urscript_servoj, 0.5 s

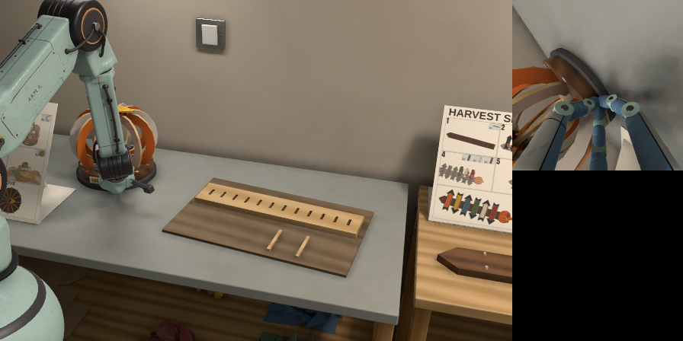R joints 10 48 118 138 46 68, 562 15 33, 70 36 -62, -67 62 -39, 0, tips 0 -4 145, 6 5 147, -4 6 145. Torso joints 307. Base. Camera -773 -700 831, 86 22 -45, 26 -97 3
servoj([0.1778, 0.8461, 2.0638, 2.3998, 0.8040, 1.1790])
rq_move(255)
set_thumb([0.000, -0.004, 0.145])
set_index([0.006, 0.005, 0.147])
set_middle([-0.004, 0.006, 0.145])
set_torso([0.307])
set_base([0.000, 0.000, 0.0000])

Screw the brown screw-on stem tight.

servoj([0.1332, 0.8724, 1.9772, 2.4162, 0.7595, 1.2182])
rq_move(171)
set_thumb([0.000, 0.026, 0.124])
set_index([-0.032, -0.018, 0.107])
set_middle([0.029, -0.016, 0.110])
